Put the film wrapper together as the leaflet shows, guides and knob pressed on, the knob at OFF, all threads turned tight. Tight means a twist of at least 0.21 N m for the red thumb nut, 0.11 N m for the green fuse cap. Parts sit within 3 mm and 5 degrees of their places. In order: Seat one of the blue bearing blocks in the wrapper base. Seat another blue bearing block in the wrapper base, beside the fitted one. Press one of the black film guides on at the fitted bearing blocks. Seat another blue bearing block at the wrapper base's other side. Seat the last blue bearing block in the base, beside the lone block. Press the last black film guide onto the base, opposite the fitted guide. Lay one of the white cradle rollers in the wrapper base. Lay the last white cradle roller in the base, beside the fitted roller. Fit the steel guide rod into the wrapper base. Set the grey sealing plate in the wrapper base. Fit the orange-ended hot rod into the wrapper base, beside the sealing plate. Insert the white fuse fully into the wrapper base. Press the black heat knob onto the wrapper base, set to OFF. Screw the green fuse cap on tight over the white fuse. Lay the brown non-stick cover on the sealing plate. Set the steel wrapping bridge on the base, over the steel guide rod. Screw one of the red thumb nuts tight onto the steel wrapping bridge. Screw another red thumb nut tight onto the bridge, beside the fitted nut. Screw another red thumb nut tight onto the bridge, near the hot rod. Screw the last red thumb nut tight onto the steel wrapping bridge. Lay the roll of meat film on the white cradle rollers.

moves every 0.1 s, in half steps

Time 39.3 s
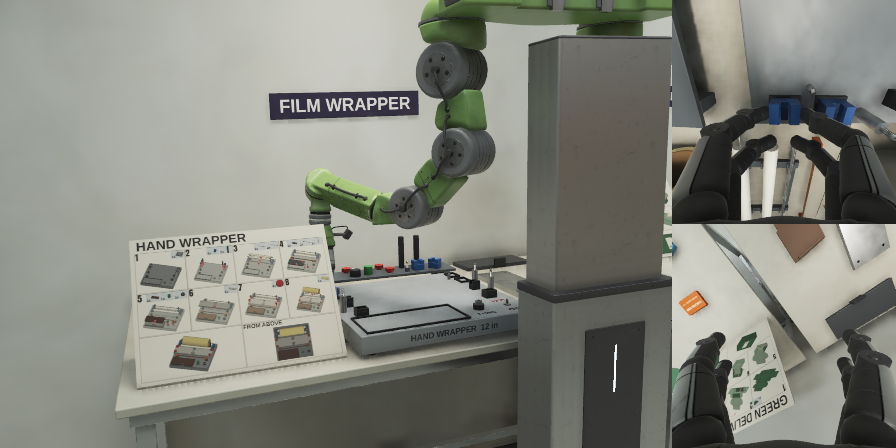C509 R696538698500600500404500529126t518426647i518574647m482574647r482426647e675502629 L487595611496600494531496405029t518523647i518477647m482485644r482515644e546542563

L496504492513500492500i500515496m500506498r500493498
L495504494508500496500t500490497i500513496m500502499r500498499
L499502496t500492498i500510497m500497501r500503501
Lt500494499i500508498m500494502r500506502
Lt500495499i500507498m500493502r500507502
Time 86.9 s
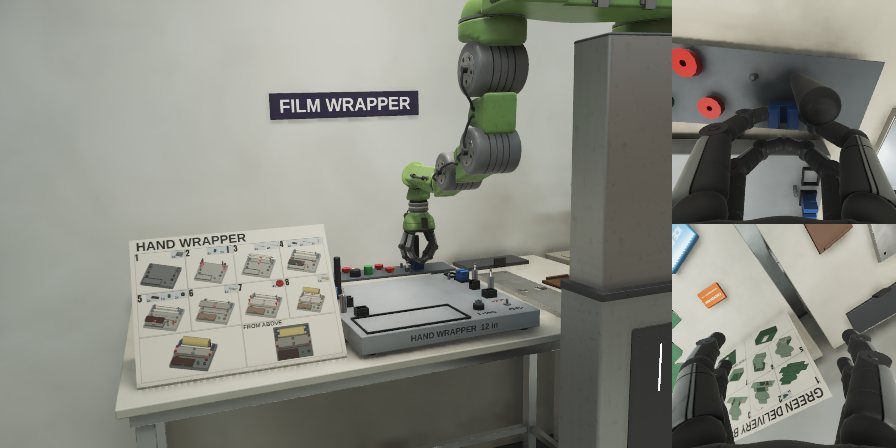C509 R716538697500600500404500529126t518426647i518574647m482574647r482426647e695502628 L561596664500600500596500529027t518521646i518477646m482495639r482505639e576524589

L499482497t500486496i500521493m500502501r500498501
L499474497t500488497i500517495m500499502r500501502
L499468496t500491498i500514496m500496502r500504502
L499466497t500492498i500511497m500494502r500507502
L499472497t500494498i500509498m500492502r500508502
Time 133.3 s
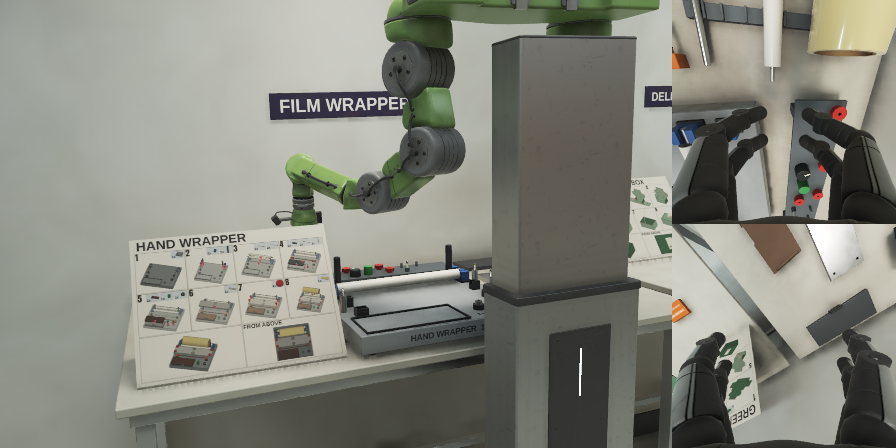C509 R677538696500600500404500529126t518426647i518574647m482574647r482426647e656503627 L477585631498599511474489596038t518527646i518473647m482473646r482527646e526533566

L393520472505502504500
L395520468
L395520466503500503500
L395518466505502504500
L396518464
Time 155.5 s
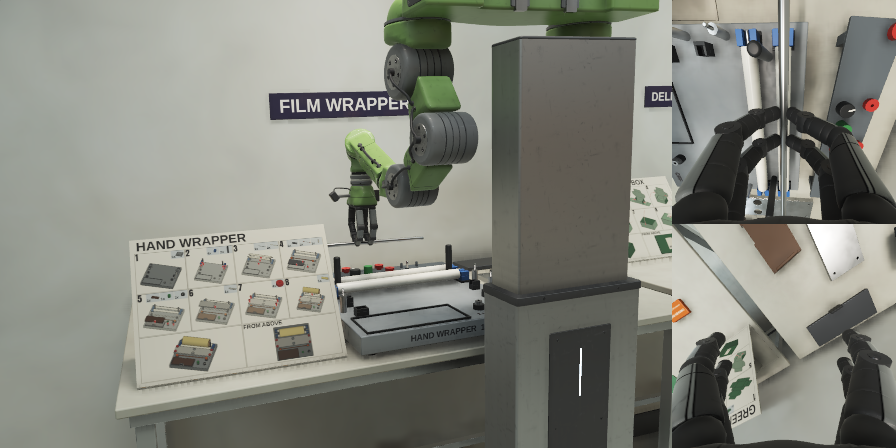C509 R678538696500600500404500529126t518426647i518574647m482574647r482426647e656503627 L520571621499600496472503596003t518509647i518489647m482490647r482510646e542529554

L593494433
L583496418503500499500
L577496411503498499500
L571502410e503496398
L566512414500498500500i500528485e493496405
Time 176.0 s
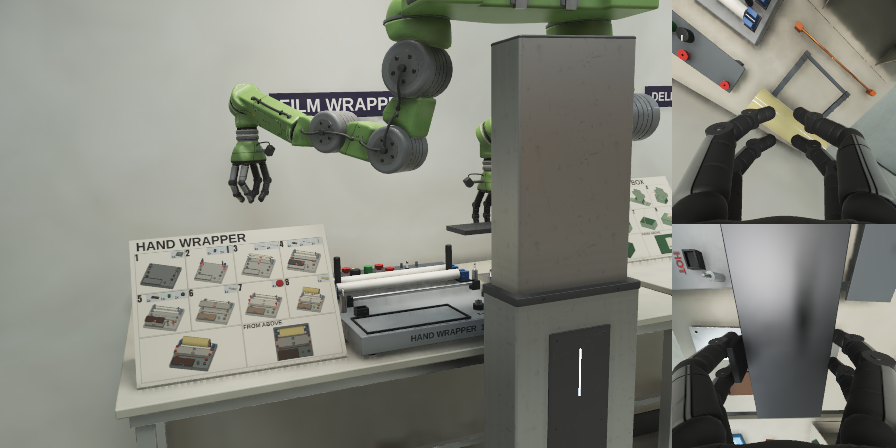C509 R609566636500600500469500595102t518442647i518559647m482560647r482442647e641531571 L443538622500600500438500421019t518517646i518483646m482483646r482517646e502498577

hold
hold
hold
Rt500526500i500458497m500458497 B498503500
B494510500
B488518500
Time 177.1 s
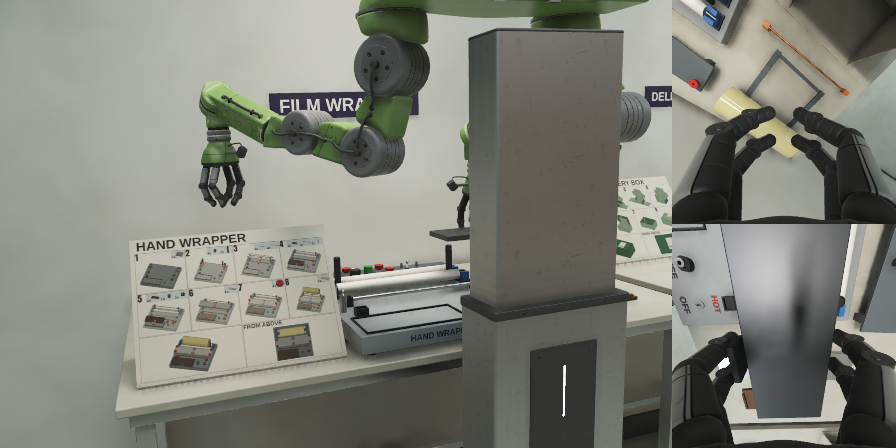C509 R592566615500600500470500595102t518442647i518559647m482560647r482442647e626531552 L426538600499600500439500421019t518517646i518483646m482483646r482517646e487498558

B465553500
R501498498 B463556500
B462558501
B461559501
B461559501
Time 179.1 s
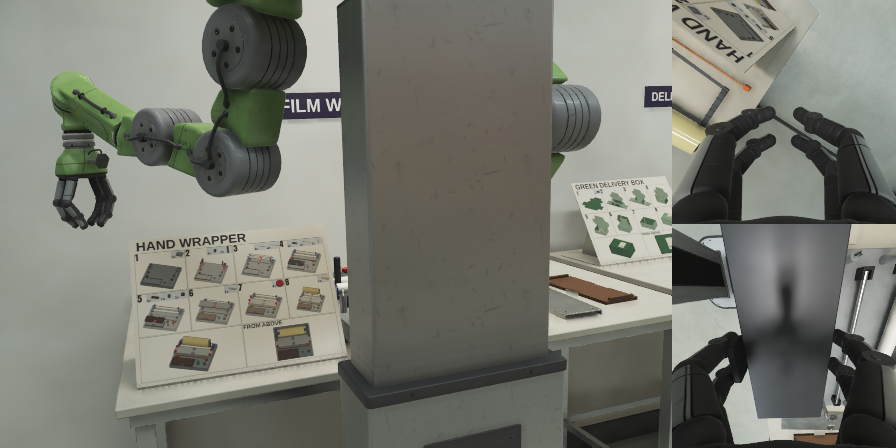C509 R538566548500600500470500595102t518442647i518559647m482560647r482442647e570531483 L372538533500600500439500421019t518517646i518483646m482483646r482517646e431498488

hold
hold
R503496499
hold
hold
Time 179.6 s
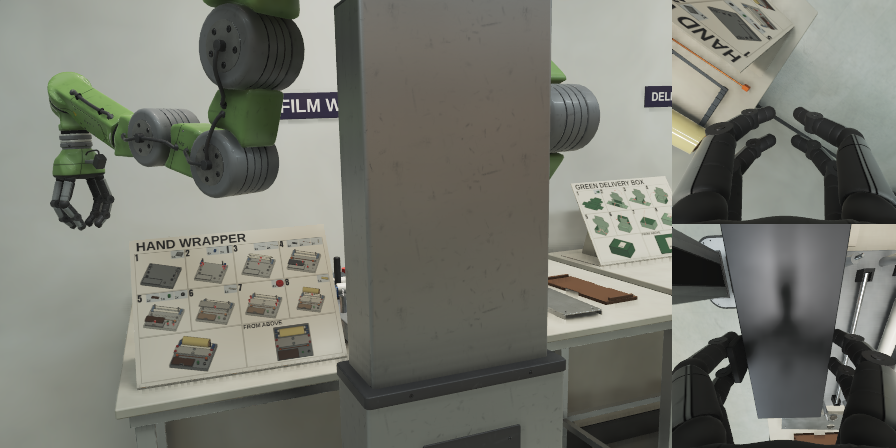C509 R538566547500600500469500595102t518442647i518559647m482560647r482442647e570531483 L372538532500600500439500421019t518517646i518483646m482483646r482517646e431498488

hold
R503506499
R504520499497500501500
R506546502495500503500e499518502
R507568504495500503500 L503498499
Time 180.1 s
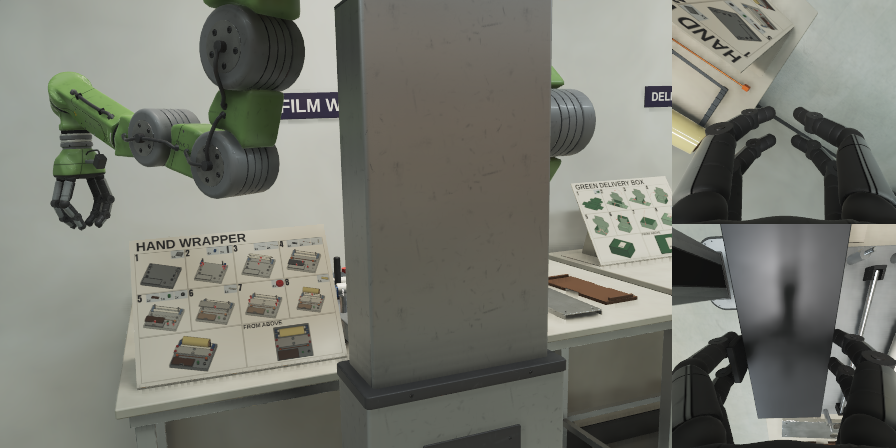C509 R539574548500600497469502595102t518442647i518559647m482560647r482442647e570534483 L372539532500600500439500421019t518517646i518483646m482483646r482517646e431498488

R507580504495500503500
R509578505495500503500e500526500
R508564503496502501500
R504544499497502501500
R503528499
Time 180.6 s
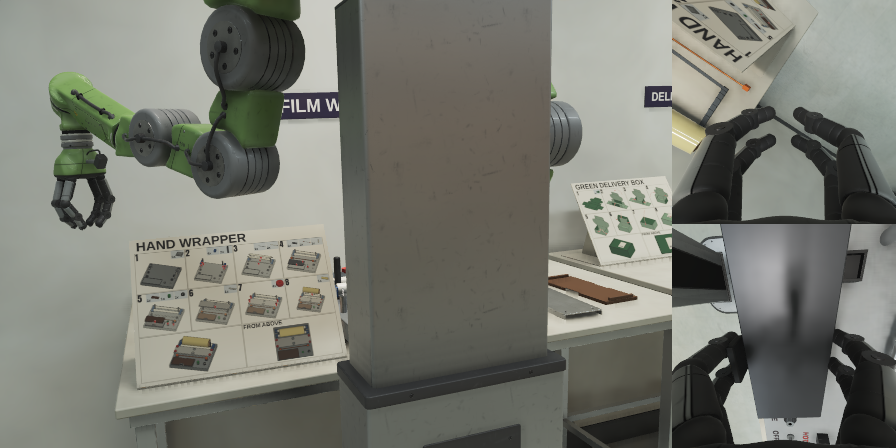C509 R540592549498600493470506595102t518442647i518559647m482560647r482442647e570541483 L372538533500600500439500421019t518517646i518483646m482483646r482517646e431498488

R503520497
R503508499
hold
hold
hold
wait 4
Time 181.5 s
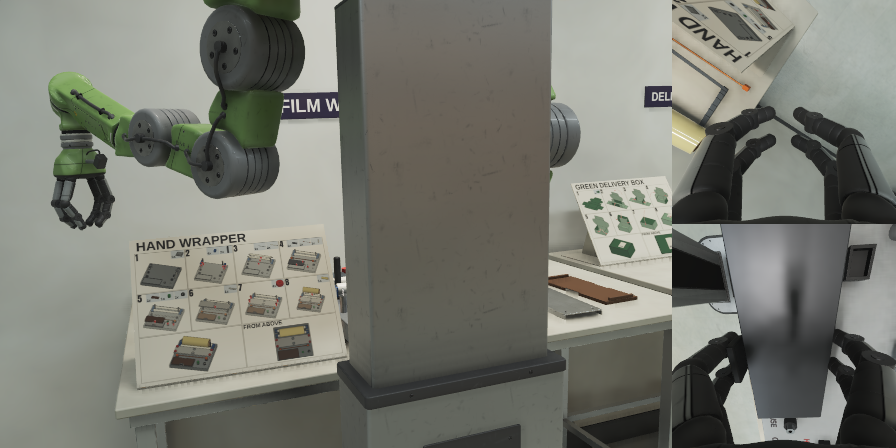C509 R540594549498600493470506595102t518442647i518559647m482560647r482442647e570542483 L372538533500600500439500421019t518517646i518483646m482483646r482517646e431498488

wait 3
R503502499
R501508498500498500500
R501510498
R503508499i500459498m500459498
R503506499
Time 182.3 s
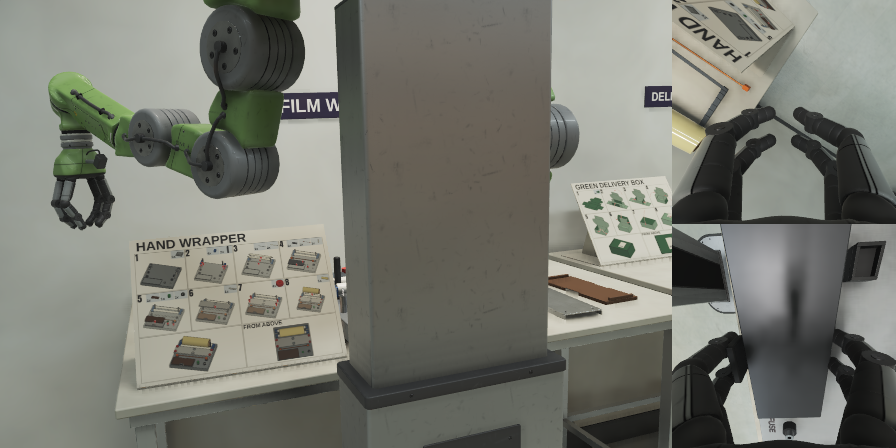C509 R540597549499600493469506595102t518442647i518559647m482560647r482442647e570543482 L372538533500600500439500421019t518517646i518483646m482483646r482517646e431498488

R503502499
R503498503
R506496506
R506496506
R506496506
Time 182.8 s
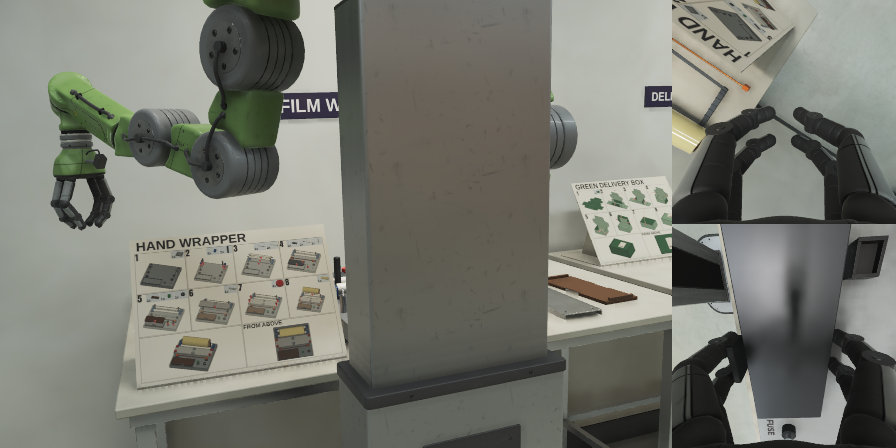C509 R540597550498600493469506595102t519442647i518559647m482559647r482442647e570543483 L372538532500600500439500421019t518517646i518483646m482483646r482517646e431498488

R507500504504500499500
R505502504507500498500
R505502504507500498500
R505500504
R506500502506500500500
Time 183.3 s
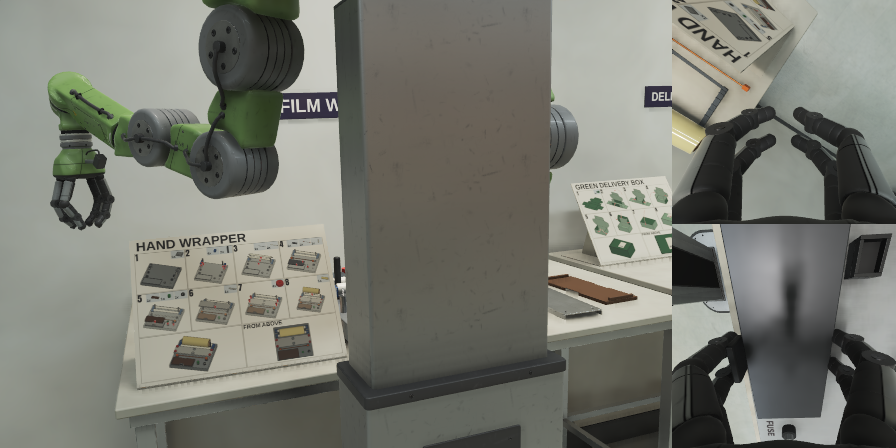C509 R540598550499600496470504595102t519441647i518559647m482559647r482442647e570544482 L372538532500600500439500421019t518517646i518483646m482483646r482517646e431498488

R504500501507500498500
R504500501
R504500501504500499500t500528500
R504500499
R504500499
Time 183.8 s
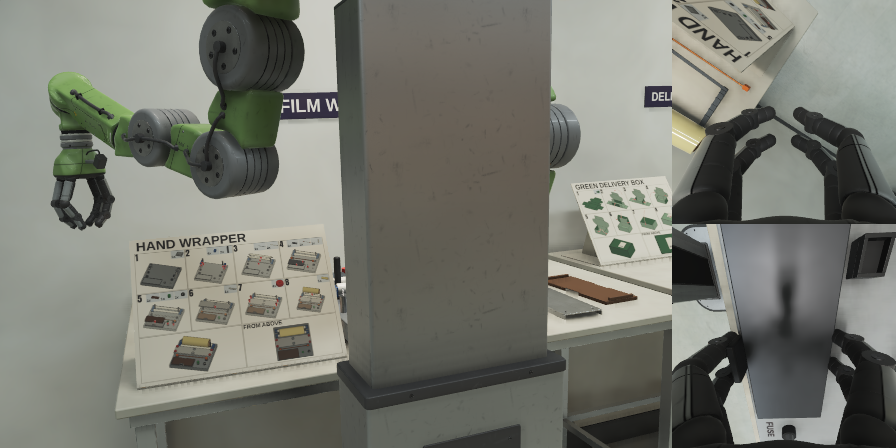C509 R540599549500600500470500595102t519442647i518559647m482559647r482442647e572544479 L372538532500600500439500421019t518517646i518483646m482483646r482517646e431498488

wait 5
R504502499t500514501i500479501m500479501r500521501
Rt500499500i500500501m500500501r500500501
Ri500501500m500501500r500499500
R504500499500500500500t500499500i500501500m500501500r500499500
Rt500499500i500501500m500501500r500499500
R503502499t500498500i500502500m500502500r500498500
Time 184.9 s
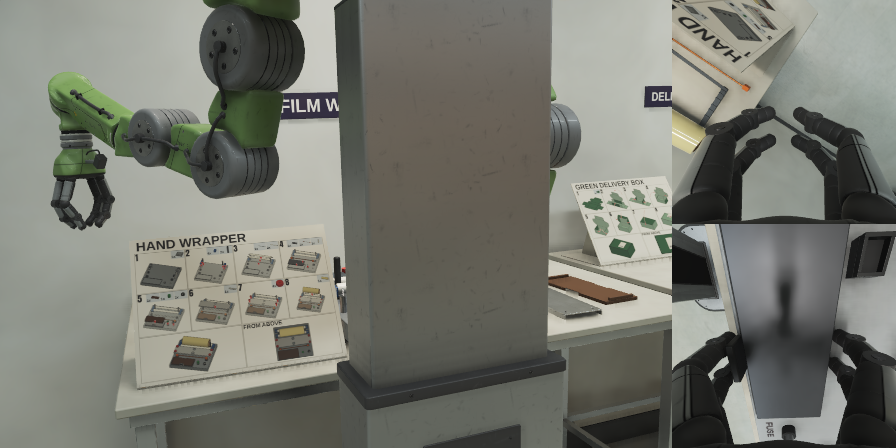C509 R540600549500600501470499595107t519439647i518562647m482562647r482439647e572544479 L372538532500600500439500421019t518517646i518483646m482483646r482517646e431498488

Rt500495500i500505500m500505500r500495500
hold
Ri500502500m500502500r500498500
hold
R503498499t500501500m500499500
hold
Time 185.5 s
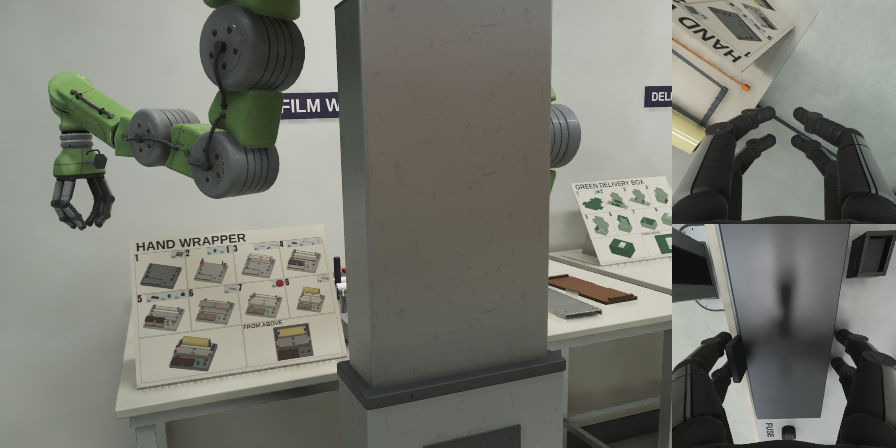C509 R540600549500600501470499595116t519434647i518566647m482566647r482435647e572544479 L372538532500600500439500421019t518517646i518483646m482483646r482517646e431498488

R503498499
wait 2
R502478501
R503454503500498500500
R508432515500494500500
R517420531500490500500
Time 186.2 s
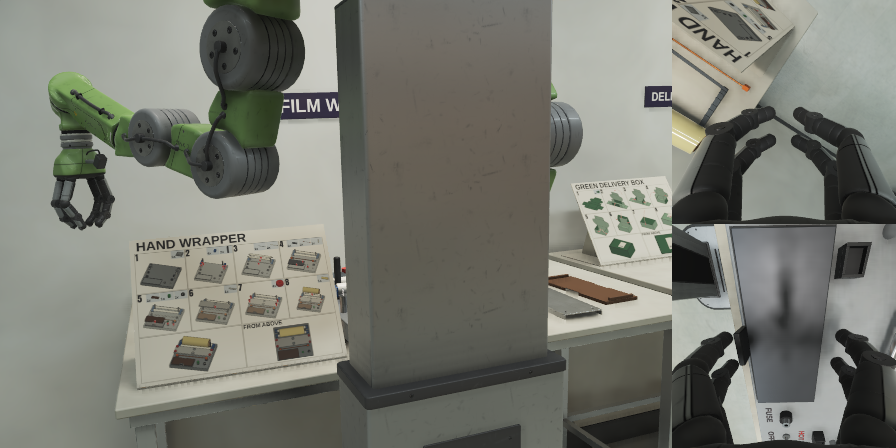C509 R540591551500600501468499595115t519435647i518566647m482566647r482435647e571542481 L372538532500600500439500421019t518517646i518483646m482483646r482517646e431498488

R528424556500482500500
R537438573498476499500
R544446584498472499500
R549448588501470498500
R554448585503470499500
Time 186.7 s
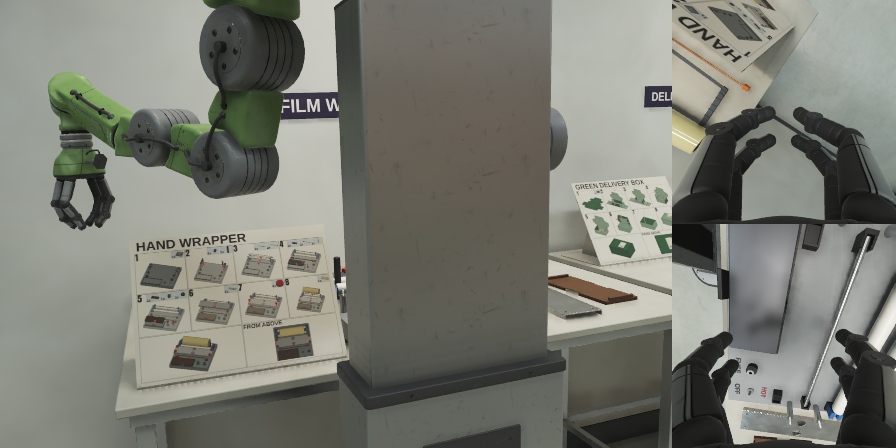C509 R550575570500600500448500585115t519435647i518566647m482566647r482435647e566533498 L372538533500600500439500421019t518517646i518483646m482483646r482517646e431498488

R558446580500470500500
R562444575500468500500
R565446572503468499500
R573446566503468499500
R577446561501468498500
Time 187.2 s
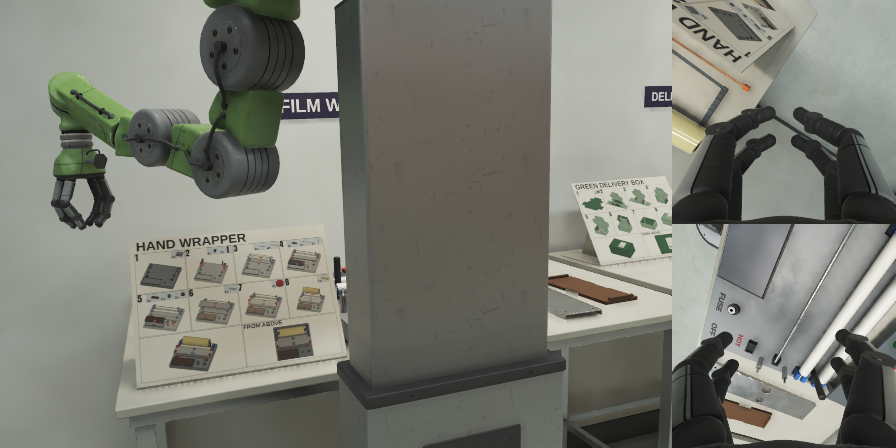C509 R564562589500600500428500569115t519435647i518566647m482566647r482435647e568521517 L372538532500600500439500421019t518517646i518483646m482483646r482517646e431498488

R584446553500468500500
R589448544500470500500
R594448535503470499500
R596448528503470499500
R595450525501472498500
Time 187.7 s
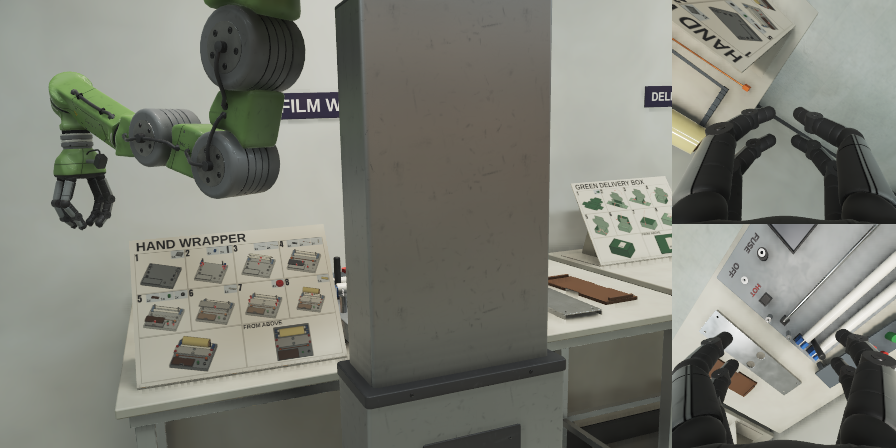C509 R590547603499600500410500544115t519435647i518566647m482566647r482435647e577507530 L372538533500600500439500421019t518517646i518483646m482483646r482517646e431498488

R591452524501474498500
R572462519500478500500e532452530 Le499502504
R549474512500484500500e521464520 Le499504504
R523486506e510484509
R507496498e501498503 Le499504502
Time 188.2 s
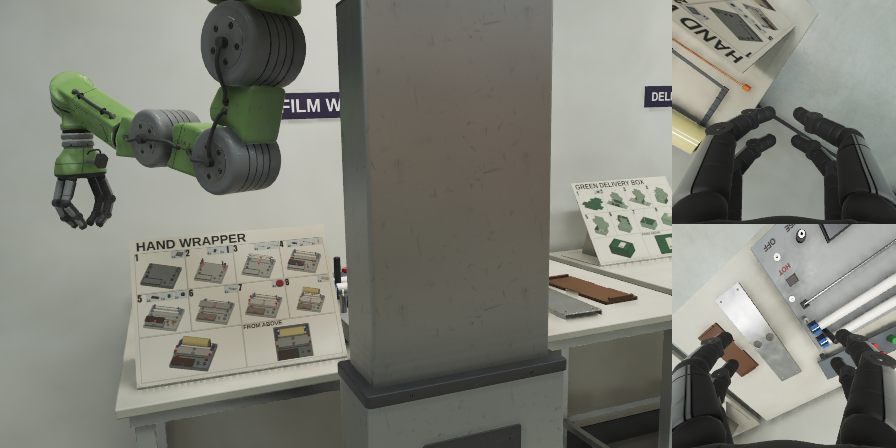C509 R606538608499600499404500528115t519435647i518566647m482566647r482435647e585496537 L372538533500600500439500421019t518517646i518483646m482483646r482517646e431498488

R499498496503500499500
R499498497
hold
hold
Lt500508503i500492503m500492503r500508503
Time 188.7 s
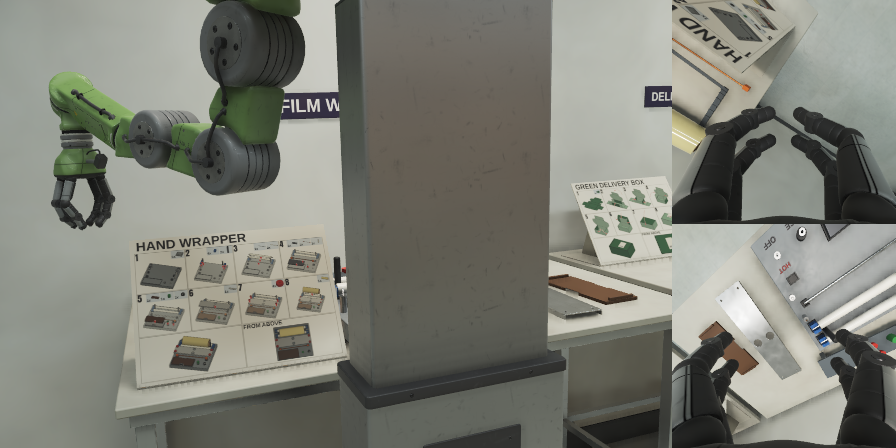C509 R606538608500600500404500527115t519435647i518566647m482566647r482435647e584496536 L372538532500600500439500421019t518517646i518483646m482483646r482517646e431499488

Lt500526505i500474505m500474505r500527505
Lt500542504i500455503m500455503r500545503
R501498496 Lt500547498i500452498m500452498r500549498
Lt500533495i500465495m500465495r500535495
Lt500518495
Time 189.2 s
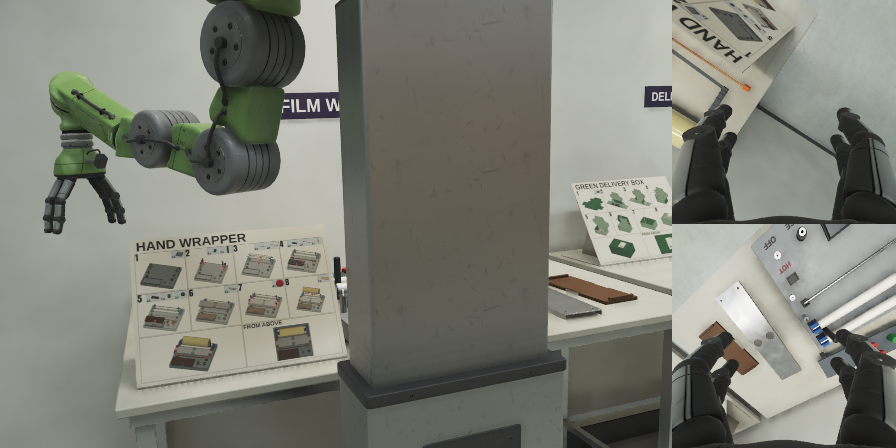C509 R606538608500600500404500528115t519435647i518566647m482566647r482435647e584496536 L372538533500600500439500421125t518571648i518430648m482430648r482570648e431499488

hold
hold
Lt501500500 B500499500
Lt500499500 B502496500
Lt500499500 B506490500
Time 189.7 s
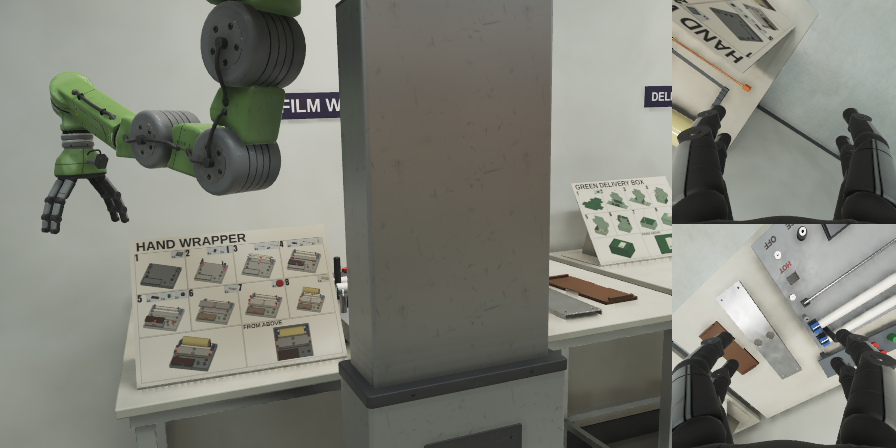C509 R607538608500600500404500528115t519435647i518566647m482566647r482435647e585496537 L372538533500600500439500421126t519574647i518426647m482427647r482574647e432499488

B511482499
B516474499
B520467499
B523461499
B526456499
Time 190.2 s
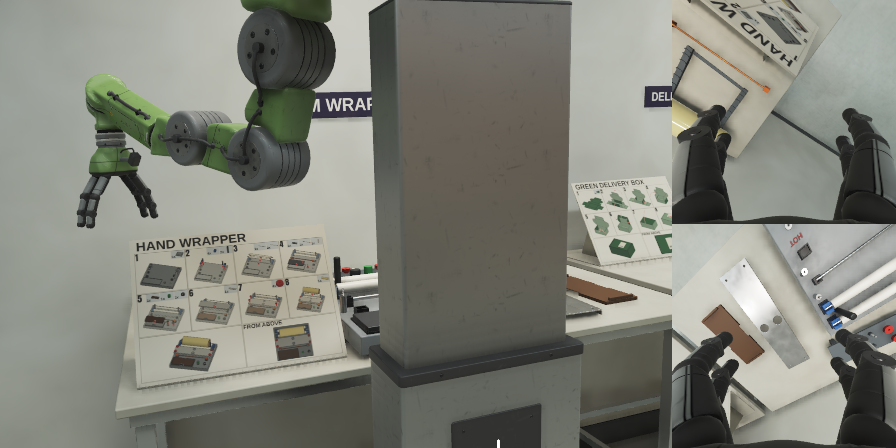C509 R618538621500600500404500528115t519435647i518566647m482566647r482435647e596496550 L384538546500600500439500421126t518574647i518426647m482427647r482574647e443499502

B529451498
B532447498
B534443498
B535440499
B536439498
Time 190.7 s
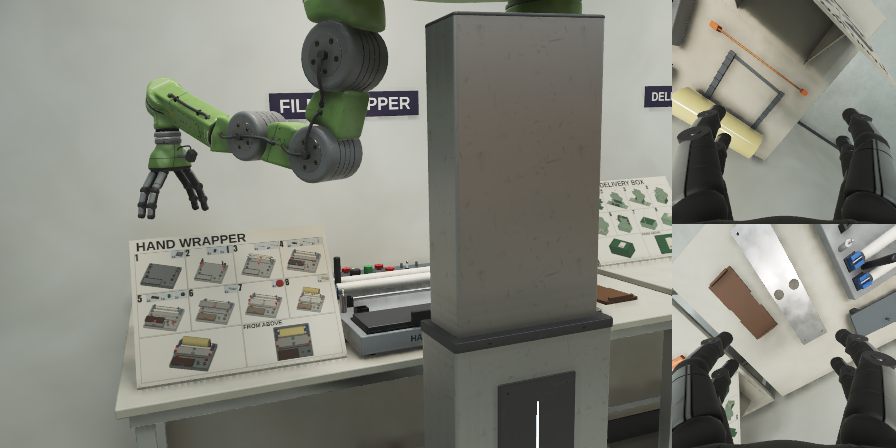C509 R643538648500600500404500528115t519435647i518566647m482566647r482435647e619496574 L409539575500600500438500421126t518574647i518426647m482427647r482574647e465499527

B537439498
B537439498
B535440499
B534442498
B532445498
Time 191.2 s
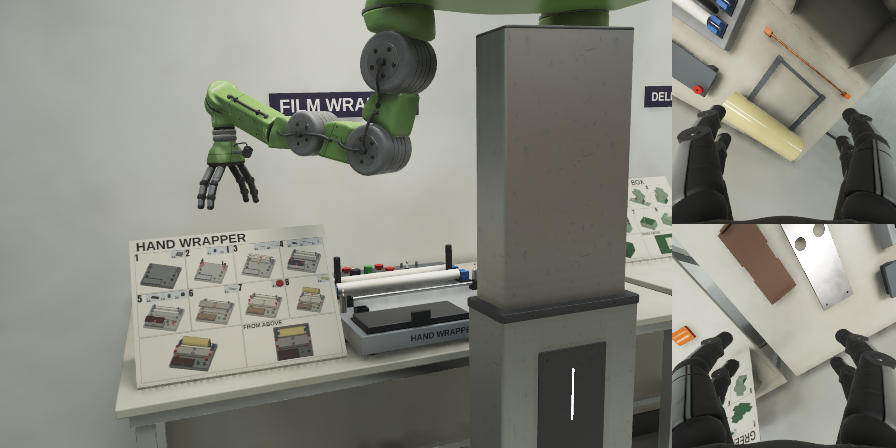C509 R670538676500600500404500529115t519435647i518566647m482566647r482435647e644496602 L435538604500600500438500422126t518574647i518426647m482427647r482574647e490499556

B530450498
B527455499
B524460499
B520466499
B516473499
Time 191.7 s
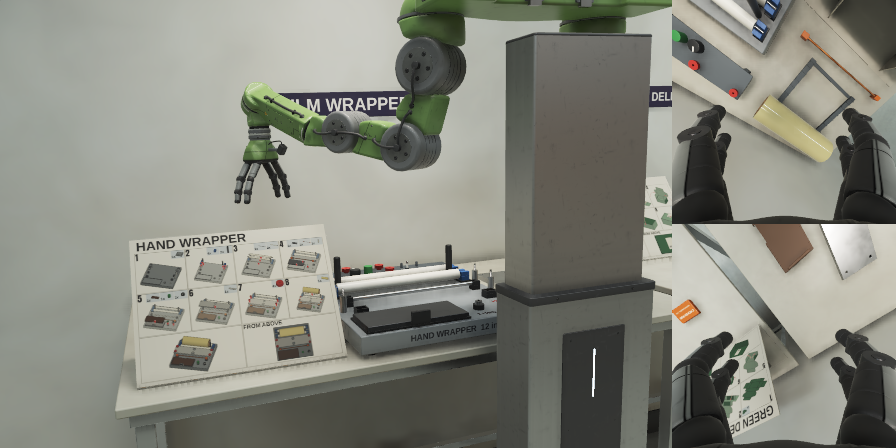C509 R688539694500600500404500530115t519435647i518566647m482566647r482435647e663496621 L452538624500600500437499422126t518574647i518426647m482427647r482574647e509499576

B512480499
B508488500
hold
hold
hold
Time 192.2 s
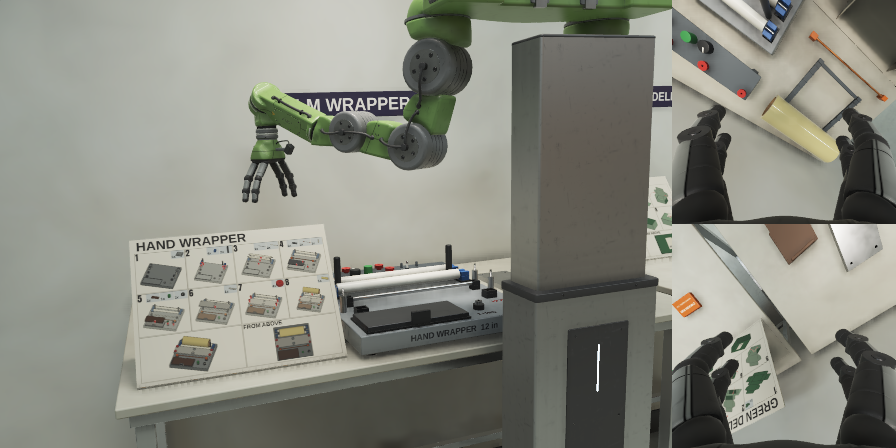C509 R691539698500600500404500530115t519435647i518566647m482566647r482435647e667496626 L455538628500600500437500422126t518574647i518426647m482427647r482574647e513499581

hold
hold
hold
hold
hold
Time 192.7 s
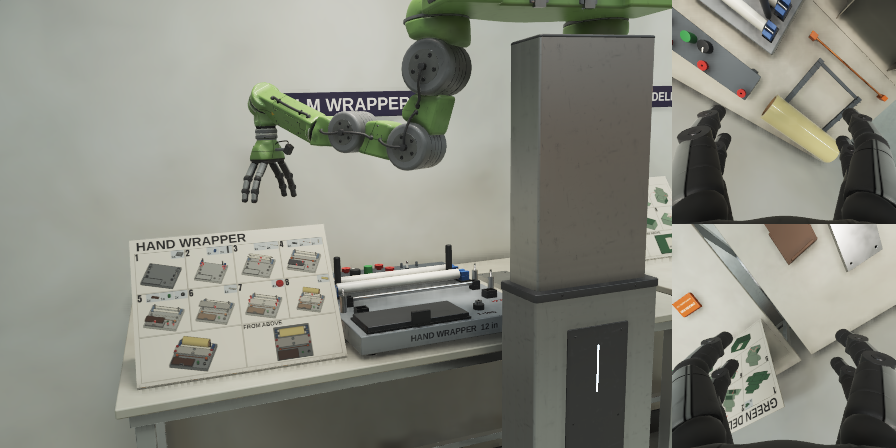C509 R691538698500600500404500530115t519435647i518566647m482566647r482435647e667496627 L455538628500600500437500422126t518574647i518426647m482427647r482574647e513499582

hold
hold
hold
hold
hold
